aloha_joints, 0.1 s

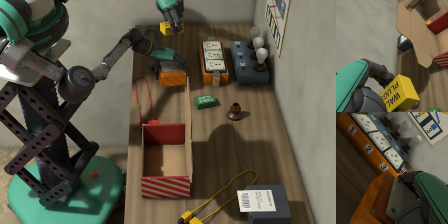R joints 56 -5 -87 82 8 -69 59, 431 229 68, 24 -1 -97, 82 54 20, 96, tips 16 -6 125, 21 110 121, 4 102 125, -13 104 122, -28 100 105. L joints 53 49 -30 125 62 -82 4, 472 136 331, 29 4 -96, -67 72 -17, 40, tips 15 -18 124, 23 -73 125, 6 -74 125, -10 -43 56, -22 -42 51. Torso joints 321. Base. Camera 915 -1173 1155, -25 71 -66, 94 33 0
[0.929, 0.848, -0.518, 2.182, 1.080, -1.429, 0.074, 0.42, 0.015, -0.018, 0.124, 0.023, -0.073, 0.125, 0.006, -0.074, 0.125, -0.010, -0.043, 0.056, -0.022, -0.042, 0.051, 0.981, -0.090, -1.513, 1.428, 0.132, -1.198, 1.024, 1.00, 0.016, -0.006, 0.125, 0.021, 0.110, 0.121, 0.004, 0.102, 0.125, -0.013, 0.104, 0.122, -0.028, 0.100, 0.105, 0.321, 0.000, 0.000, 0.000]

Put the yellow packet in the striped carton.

[0.931, 0.845, -0.521, 2.182, 1.078, -1.432, 0.076, 0.26, 0.016, -0.030, 0.122, 0.023, -0.067, 0.125, 0.007, -0.069, 0.124, -0.010, -0.043, 0.056, -0.021, -0.041, 0.052, 1.041, 0.009, -1.510, 1.580, 0.180, -1.274, 1.054, 0.86, 0.015, 0.032, 0.127, 0.020, 0.090, 0.126, 0.005, 0.086, 0.125, -0.013, 0.099, 0.123, -0.028, 0.098, 0.106, 0.321, 0.000, 0.000, 0.000]
